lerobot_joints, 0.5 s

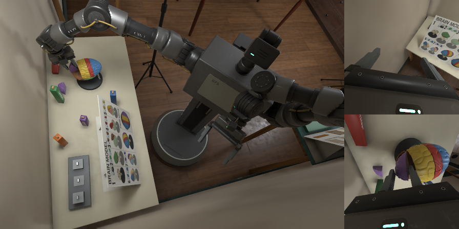R joints -48 121 -19 64 -36 55 39, 321 -756 951, -16 16 -97, -81 55 23, 36. L joints 156 5 -99 135 -71 10 13, 413 59 1267, 71 0 -71, -31 -90 -32, 110. Torso joints 754. Base. Camera 713 -112 1955, -43 -4 -90, -51 84 21
{"right_j1.pos": -48.5, "right_j2.pos": 120.9, "right_j3.pos": -19.4, "right_j4.pos": 64.2, "right_j5.pos": -35.8, "right_j6.pos": 54.7, "right_j7.pos": 38.5, "right_grip.pos": 33, "left_j1.pos": 156.2, "left_j2.pos": 5.3, "left_j3.pos": -98.7, "left_j4.pos": 134.6, "left_j5.pos": -70.6, "left_j6.pos": 10.3, "left_j7.pos": 13.1, "left_grip.pos": 100, "t1.pos": 753.6, "forward.pos": 0.0, "left.pos": 0.0, "turn_left.pos": 0.0}

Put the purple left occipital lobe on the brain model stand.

{"right_j1.pos": -38.4, "right_j2.pos": 117.3, "right_j3.pos": -22.3, "right_j4.pos": 69.5, "right_j5.pos": -36.1, "right_j6.pos": 47.0, "right_j7.pos": 37.3, "right_grip.pos": 31, "left_j1.pos": 156.2, "left_j2.pos": 5.3, "left_j3.pos": -98.6, "left_j4.pos": 134.6, "left_j5.pos": -70.6, "left_j6.pos": 10.4, "left_j7.pos": 13.1, "left_grip.pos": 100, "t1.pos": 753.5, "forward.pos": 0.3, "left.pos": 0.0, "turn_left.pos": 0.0}
